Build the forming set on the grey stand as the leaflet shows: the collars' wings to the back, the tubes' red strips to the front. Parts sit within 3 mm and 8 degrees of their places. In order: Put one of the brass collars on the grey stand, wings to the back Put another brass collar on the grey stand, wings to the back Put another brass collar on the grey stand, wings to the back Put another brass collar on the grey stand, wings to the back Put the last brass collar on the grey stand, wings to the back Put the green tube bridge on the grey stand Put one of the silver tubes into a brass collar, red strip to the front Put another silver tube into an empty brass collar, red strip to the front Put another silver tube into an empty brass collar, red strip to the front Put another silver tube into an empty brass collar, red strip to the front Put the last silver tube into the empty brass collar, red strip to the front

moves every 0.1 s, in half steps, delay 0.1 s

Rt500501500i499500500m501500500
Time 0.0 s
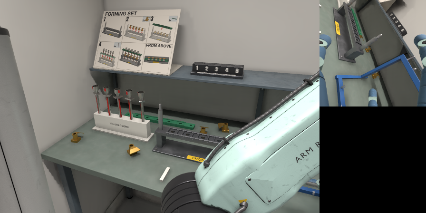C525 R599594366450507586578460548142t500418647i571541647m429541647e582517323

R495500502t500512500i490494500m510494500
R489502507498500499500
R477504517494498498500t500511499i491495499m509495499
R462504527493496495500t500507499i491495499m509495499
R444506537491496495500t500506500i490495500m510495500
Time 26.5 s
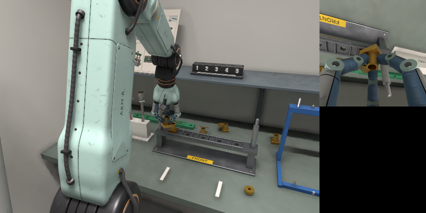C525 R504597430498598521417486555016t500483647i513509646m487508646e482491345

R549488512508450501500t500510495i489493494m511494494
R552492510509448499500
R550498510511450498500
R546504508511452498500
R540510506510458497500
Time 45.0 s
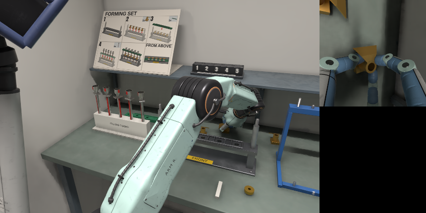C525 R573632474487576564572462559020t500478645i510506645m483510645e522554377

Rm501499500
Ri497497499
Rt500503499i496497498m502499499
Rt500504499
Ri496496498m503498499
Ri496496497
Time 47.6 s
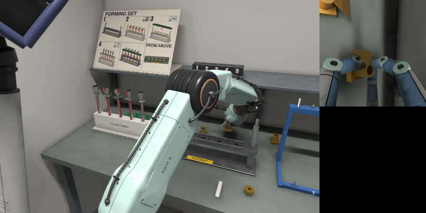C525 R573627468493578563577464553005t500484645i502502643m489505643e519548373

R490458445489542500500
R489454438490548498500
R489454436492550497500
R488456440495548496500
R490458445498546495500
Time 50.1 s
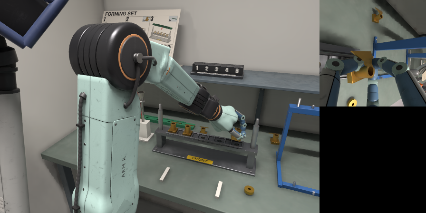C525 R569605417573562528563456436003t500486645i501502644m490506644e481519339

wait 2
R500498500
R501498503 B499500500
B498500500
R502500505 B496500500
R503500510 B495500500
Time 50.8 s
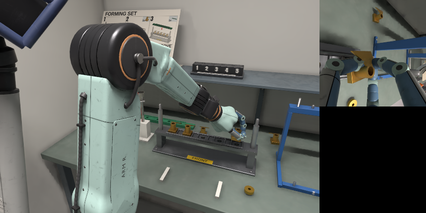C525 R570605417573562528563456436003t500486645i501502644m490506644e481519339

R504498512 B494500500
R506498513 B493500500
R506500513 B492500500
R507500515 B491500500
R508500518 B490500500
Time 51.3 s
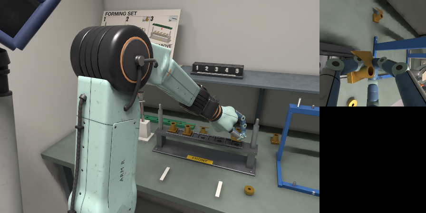C525 R570605418573563528563456436003t500486645i501502644m490506644e482520338

R508498520 B489500500
R509498521 B488500500
R511498523 B487500500
R510498525 B486500500
R511498528 B485500500
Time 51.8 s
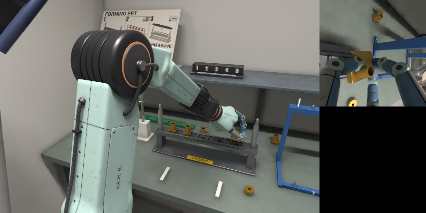C525 R570605418573563528563456436003t500486645i501502644m490506644e482521337

R512498526 B485500500
R511500528 B485500500
R510500529 B484500500
R512500530 B483500500
R513498528 B483500500
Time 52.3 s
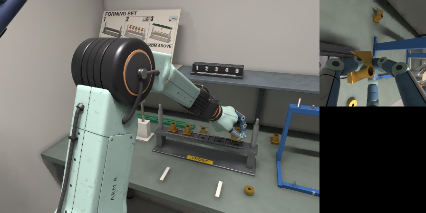C525 R569606418573563528563456436003t500486645i501502644m490506644e482524335

R513498528 B484500499
R514498533 B484500499
R514500533 B483500500
R512498530 B482500500
R513498528501500498500 B483500500
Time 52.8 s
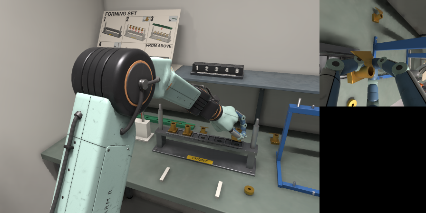C525 R570605417573563528563456436003t500486645i501502644m490506644e482527333

R513498528 B484500500
R512500530 B484500500
R513498528 B484500500
R511498528 B484500500
R512500526 B485500500
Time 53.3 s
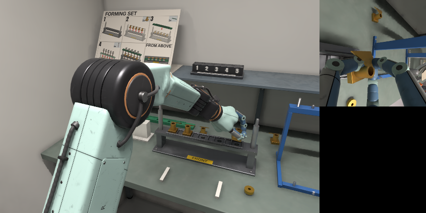C525 R570605417573562528562456436003t500486645i501502644m490506644e482531331

R510500525 B486500500
R510500525 B487500500
R509498522 B487500500
R509498521 B488500500
R508498520 B489500500
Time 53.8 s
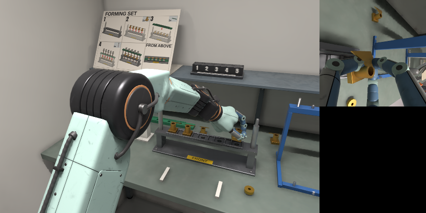C525 R570605417573562528562456436003t500486645i501502644m490506644e482536328

R508500518 B491500500
R507500515 B492500500
R505500515 B492500500
R504498512 B493500500
R504498508 B494500500
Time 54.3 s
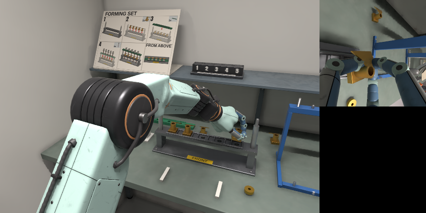C525 R569605417573562528562455436003t500486645i501502644m490506644e482538328

R504500508 B496500500
R502500505 B497500499
hold
R501498503
hold
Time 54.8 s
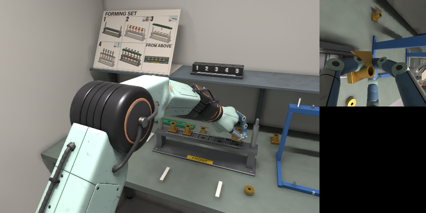C525 R570605417573562528562456435003t500486645i501502644m490506644e482539327

R500500500
hold
hold
hold
R500500500501502498500
R500500500501502496500
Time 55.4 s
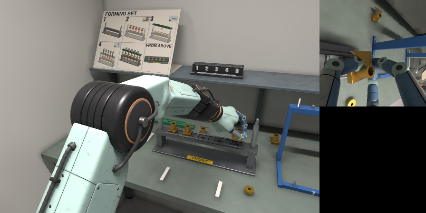C525 R570605417574562528562455435003t500486645i501502644m490506644e482539327

R499502502502504494500
R499502502501506492500
R500504500502508490500
R499504502502508490500
R497506501502506490500
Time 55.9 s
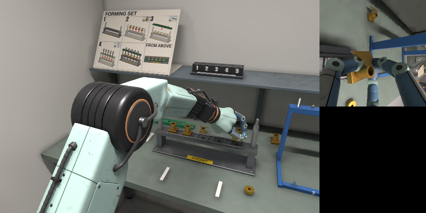C525 R570606417579556525555452432002t500486645i501502644m490506644e481541329

R499506502504506489500
R500504500504508489500
R499506502502506490500
R499508502502506490500
R500510500503506491500
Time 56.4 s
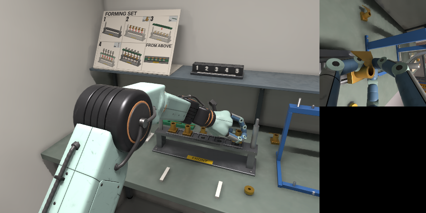C525 R570607417585548522547449428002t500486645i501502644m490506644e481542331

R500514500
R500518500501502496500
R500516500
R500510500
Ri493495495
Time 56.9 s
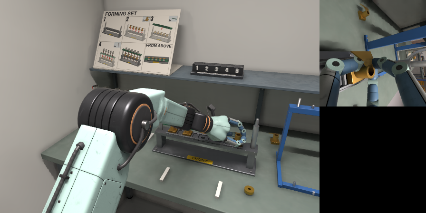C525 R570611417588543520542448425002t500486645i501502644m490506643e481545334

hold
hold
R498502499
R497504501
hold
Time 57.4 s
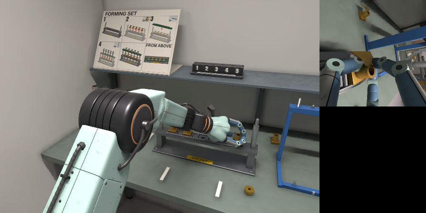C525 R570611418588543520542448425002t500486645i502501644m490505643e482545334

R498504499i492495495
Rm506496497
hold
hold
R500500500500500500500m507497497
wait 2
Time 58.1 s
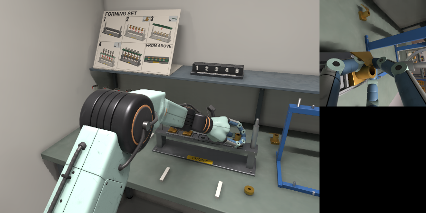C525 R571612418588543520542449425001t500487645i501501644m490505644e482546334

Rt500506498
Rt500505498i494496496m506497497
Rt500496500i506503500m497502500
Rt500483502i522512503m485509503
Rt500479502i525514503m479513503
Rt500479501i527515502
Ri516509500
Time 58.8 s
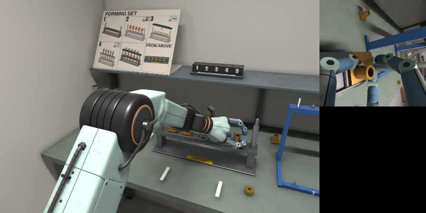C525 R570612418588543520542448425030t500473646i516509646m480512646e482546334

Rt500496500i508505500
Rt500501500
hold
hold
hold
R491500497
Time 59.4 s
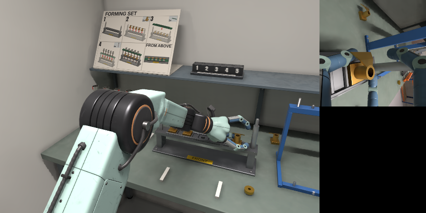C525 R570612418588543520542448425056t500464646i531518647m469518647e482546334

R481498495
R467492492
R455488488499500502500
R459480478497500503500
R468468471494502504500
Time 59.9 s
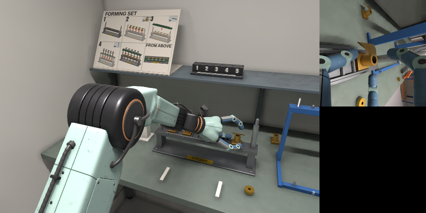C525 R562609415588544520543448426056t500464646i531518647m469518647e477540330

R482452457493504508500
R494436442491504512500
R505422429489504513500
R511416423488506515500
R512418428489506513500
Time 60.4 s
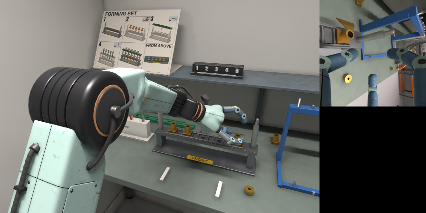C525 R560593401584552514545446429056t500464646i531518647m469518647e473531319

R511426436489504513500
R510440448490504511500
R509452459493504508500
R506470472494502504500
R504480484497502503500
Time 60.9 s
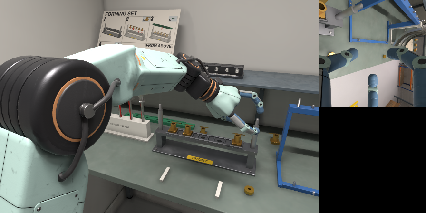C525 R563577386579561507548445432056t500464646i531518647m469518647e470525307

R500492494
R501498498
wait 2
B501500500
B507502500
B519506500
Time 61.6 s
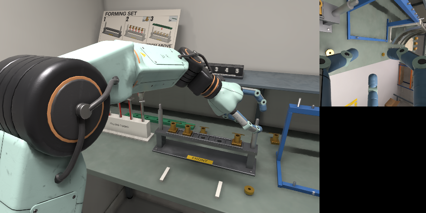C525 R563575384578562505548445432056t500464646i531518647m469518647e470524307

B532511500
B544515500
B552517500
B557519500
B558519499
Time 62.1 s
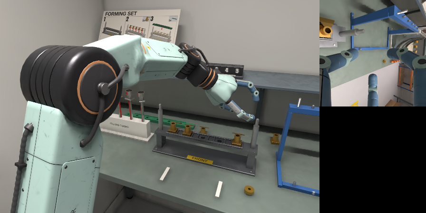C525 R565575403579562505548445432056t500464646i531518647m469518647e471524325

B555518499
B550516500
B541514500
B530510500
B516506500
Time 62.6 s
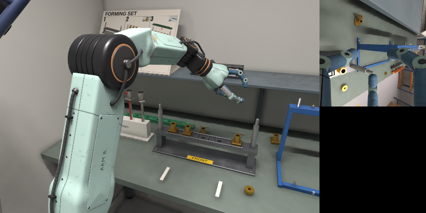C525 R568576434578562505548445432056t500464646i531518647m469518647e474524355

hold
hold
hold
hold
hold
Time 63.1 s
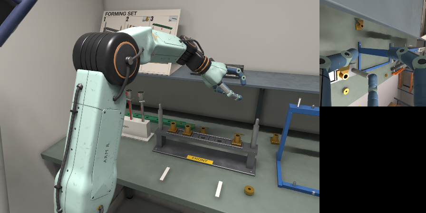C525 R568575437579562505548445432056t500464646i531518647m469518647e474524359

hold
R503506499500498500500
R505516498
R508532495500494500500
R514546492500490500500
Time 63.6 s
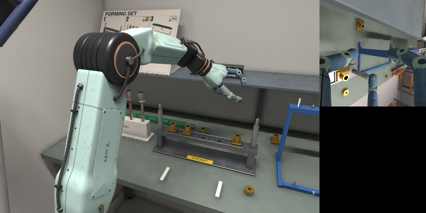C525 R568578437578562506549445433056t500464646i531518647m469518647e474524359

R519562490500488500500
R523578489502486501500
R534590493502484501500
R542594501501484503500
R553584513504488508500
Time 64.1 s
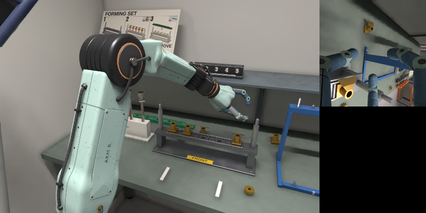C525 R575598435577562517557445439056t500464646i531518647m469518647e477525360

R564570524505492510500
R571552526506496513500
R573540523507500515500
R576532519508502518500
R580530519510502519500
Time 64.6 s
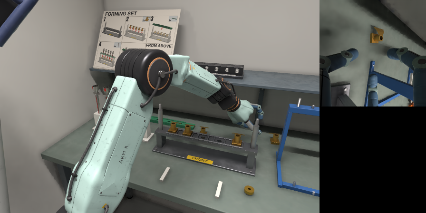C525 R593614441568570522566456439056t500464646i531518647m469518647e491534370

R579528516510502519500
R574526514509502516500
R561522514508502514500
R547516511505502510500
R531510507504502508500
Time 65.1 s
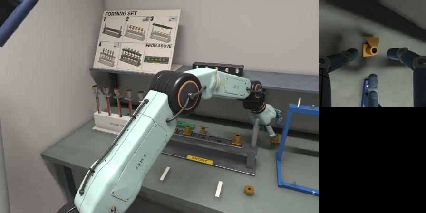C525 R613622446556579526570472434056t500464646i531518647m469518647e511552377

R520506503502500505500
R508504501
hold
hold
hold
R504504501500502500500
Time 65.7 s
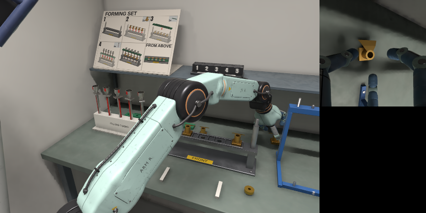C525 R615623446554580527571475434056t500464646i531518647m469518647e513555378

R506510502500504500500
R509522505500504500500
R512530507500504500500
R514534507
R514532507
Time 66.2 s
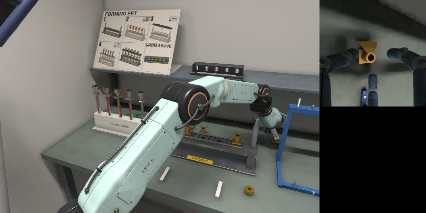C525 R617627447554580525569475432056t500464646i531518647m469518647e515559379

R511524504
R508516503
hold
R500502500
hold
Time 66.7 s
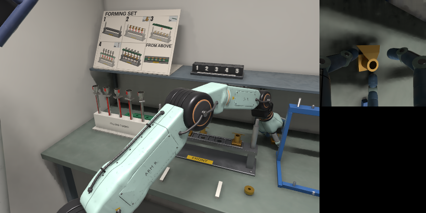C525 R620633448555580525568475432056t500464646i531518647m469518647e518563381

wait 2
Rt500505500i496497500m505497500
hold
Ri496497500
Rt500504500i495498500m505497500
Rt500504500i495498500m505497500
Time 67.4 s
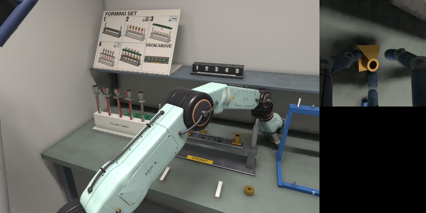C525 R620633448555580525568475432045t500469646i527515647m474515647e518563381

Rt500504500i495498500m505497500
Rt500504500i496497500m505497500
Rt500504500i496497500m505497500
Rt500504500i496497500m505497500
Rt500504500i495497500m501499499
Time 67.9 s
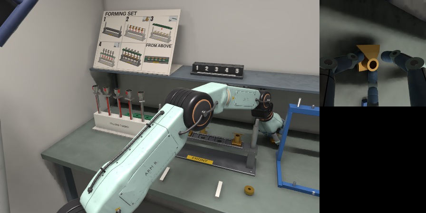C525 R620633448555580525568475432032t500475646i521512647m480512647e518563381

Rt500504500i495498500
Rt500504500i495498500
Rt500504500i495497500
Rt500499500i495497500
Rt500499500i498498500
Rt500504498i496497497m504498498
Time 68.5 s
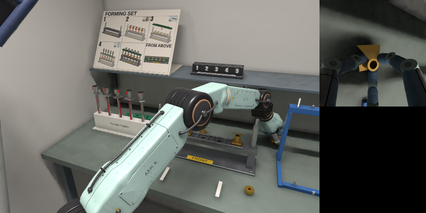C525 R620633448555580525568475432024t500479647i514508648m481511646e518563381

Rt500509497i491494494m509495496
Rt500510497i490494494m510494496
Rt500508497
hold
Rt500506498i495495497m504497498
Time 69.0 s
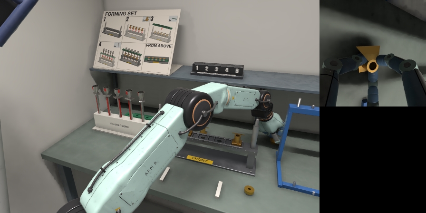C525 R620633448555580525568475432018t500481646i511508646m484510645e518563381

hold
Ri495494497
Rt500506497
R498498499
R496494499
R494488498
R494482498
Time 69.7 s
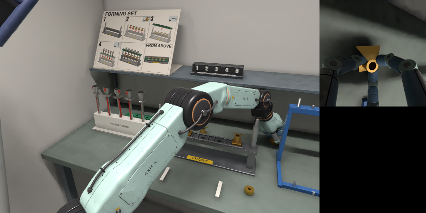C525 R619632448554580525568475432018t500481646i511508646m484510645e517563381

R494482498
R496488499
R498494499t500508497m506496497
Rt500509496i494493496m507495496
Rt500510496i493493496m508494496
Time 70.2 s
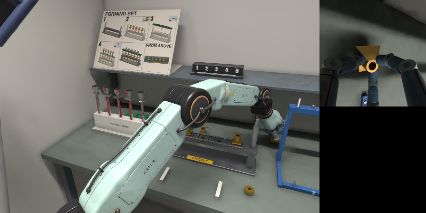C525 R618629448555580525568475432018t500481646i511507646m485509645e516560380

Ri493493495
R498500499
R492498497
R485492494499498497500
R471484492498496495500
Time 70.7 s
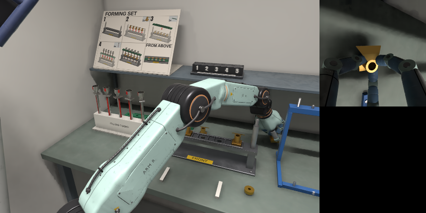C525 R617629447555580525569474432017t500481646i511507645m485509645e516560380

R456478486496494494500i495493497
R439470480496492492500
R424462474495490492500
R408454472493490491500
R398448469491492490500
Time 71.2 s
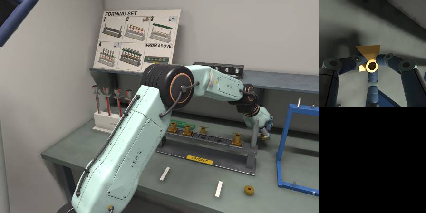C525 R602621442559577526571467438017t500481646i511507646m486509644e504545375

R397444468494494493500
R398438469
R404436471502508507500
R407436470506516513500t500510495m506493496
R412448468508522518500
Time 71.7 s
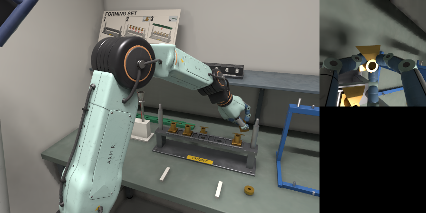C525 R575605434560576526571465439017t500481646i511507646m486509644e481527361

R415462464508526520500
R428486465508524518500
R440506467507520515500
R458522474504514512500
R476532485501510509500
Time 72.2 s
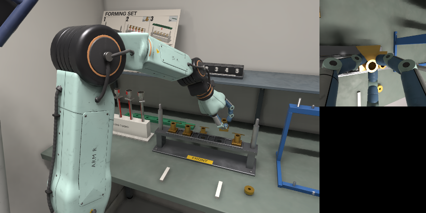C525 R555600424554582520561479424017t500481646i511507646m485509644e469520349

R489530494
R496522499
hold
R500502500
hold
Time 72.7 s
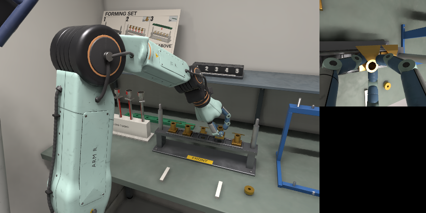C525 R553606423552583519559481422017t500481646i511507646m485509644e468520349

hold
R500500500499500502500
R500502500500500504500
R502508501500500506500
R502512501497502508500
R502516501
R501518498499500502500
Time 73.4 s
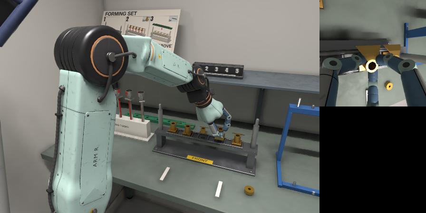C525 R553608423548586518559482422017t500481646i511507646m485509644e470520350

R501514498
R500508500
hold
Rt500511495i495494497m506492496
hold
